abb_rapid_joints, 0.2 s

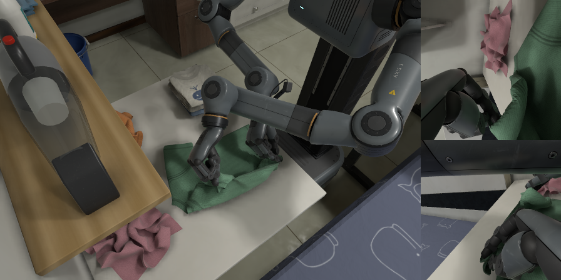R joints 37 31 -80 111 -5 -37 119, 417 184 800, -14 76 -63, 98 19 0, 0, tips 9 45 121, 24 49 122, 6 45 64, -14 42 56. L joints 57 36 -75 95 14 -103 53, 608 157 831, -1 73 -68, -100 0 1, 0, tips 9 -51 118, 23 -38 118, 6 -46 63, -14 -42 56. Torso joints 581. Base. Camera 816 426 1496, -33 -47 -82, -82 58 0
T_ROB_R: MoveAbsJ [37.3,31.5,-79.8,110.7,-4.5,-37.1,119.2], vmax, fine, tool0;
T_ROB_R: g_MoveTo 0.0;
T_ROB_R: Set_thumb [9.1,45.3,120.6];
T_ROB_R: Set_index [23.7,49.2,122.3];
T_ROB_R: Set_middle [5.6,45.2,63.8];
T_ROB_R: Set_ring [-13.5,42.4,56.4];
T_ROB_L: MoveAbsJ [57.0,35.9,-75.5,94.6,13.9,-103.4,52.7], vmax, fine, tool0;
T_ROB_L: g_MoveTo 0.0;
T_ROB_L: Set_thumb [8.9,-51.5,117.9];
T_ROB_L: Set_index [22.8,-38.3,118.0];
T_ROB_L: Set_middle [5.6,-46.3,63.2];
T_ROB_L: Set_ring [-13.5,-42.5,56.2];
Set_torso [580.5];
Set_base [0.0,0.0,0.0];

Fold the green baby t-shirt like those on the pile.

T_ROB_R: MoveAbsJ [33.1,31.0,-77.5,109.4,-7.9,-32.5,120.6], vmax, fine, tool0;
T_ROB_R: Set_thumb [18.1,52.3,118.6];
T_ROB_R: Set_index [23.7,43.2,119.6];
T_ROB_R: Set_middle [5.6,44.6,63.7];
T_ROB_R: Set_ring [-13.4,42.1,56.6];
T_ROB_L: MoveAbsJ [58.1,34.6,-77.7,92.9,12.6,-105.1,51.2], vmax, fine, tool0;
T_ROB_L: Set_thumb [17.8,-52.7,118.9];
T_ROB_L: Set_index [23.8,-43.0,120.4];
T_ROB_L: Set_middle [5.6,-45.0,63.1];
T_ROB_L: Set_ring [-13.4,-42.1,56.8];
